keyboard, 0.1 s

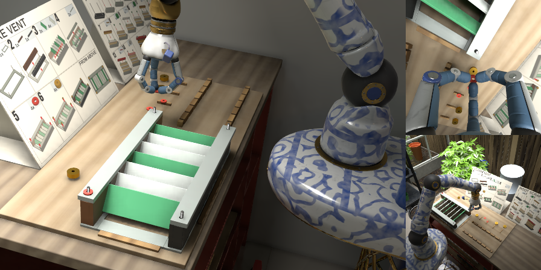R -60 595 1186, -5 99 -14, -96 -1 28, 11, tips 0 -14 132, 12 6 132, -12 7 133. Camera 707, 5 51 86, 100 -9 0

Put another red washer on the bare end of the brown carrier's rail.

> d1 r5 s12 k2 j1 x11
